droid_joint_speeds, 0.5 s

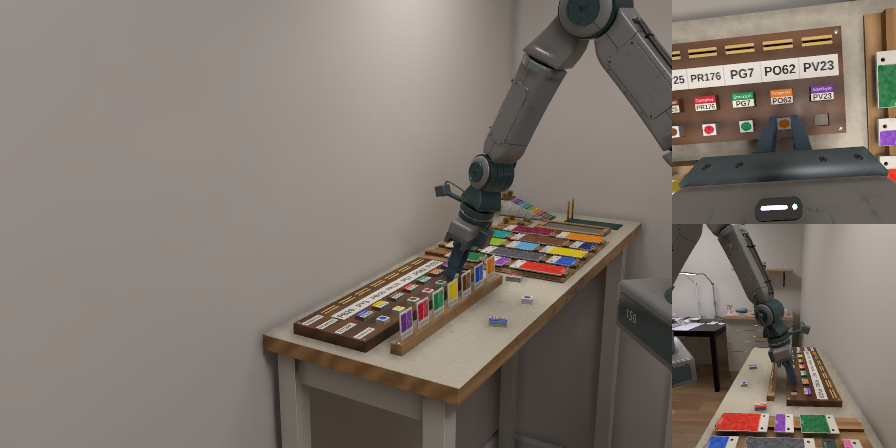R joints 49 33 1 121 22 7 -30, 401 -368 16, 26 -22 -94, -64 -76 0, 19. Torso joints 546. Base. Camera 756 1027 491, -8 -96 -25, -100 9 -2

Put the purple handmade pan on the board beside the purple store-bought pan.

[-0.01, -0.02, -0.01, 0.00, 0.00, 0.02, 0.01, 0.73, 0.000, 0.000, 0.000, 0.000]
